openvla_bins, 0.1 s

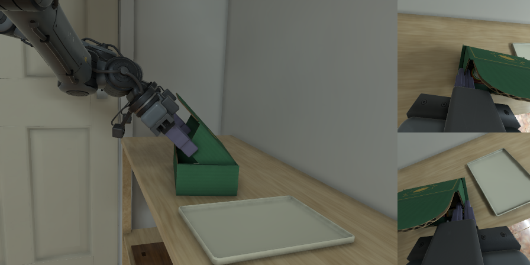R -20 33 730, 68 70 21, 9 21 -97, 7. L -39 -6 918, 68 70 22, 11 19 -98, 2. Camera 283, 5 -98 -20

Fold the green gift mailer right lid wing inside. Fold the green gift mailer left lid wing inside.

128 128 128 128 128 128 49 128 128 128 128 128 128 8
